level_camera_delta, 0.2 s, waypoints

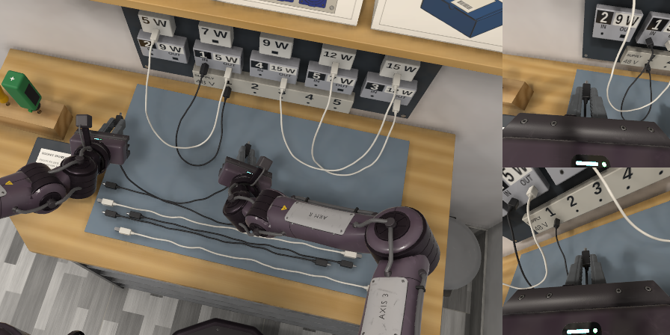R -6 1104 458, 2 54 84, 92 32 -24, 13. L -297 1022 493, 13 58 81, 99 0 -15, 13. Base. Camera 1202, 0 93 36, 100 0 0

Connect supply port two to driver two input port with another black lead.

R493504532500496501487 L502496537500506500487 B500500500
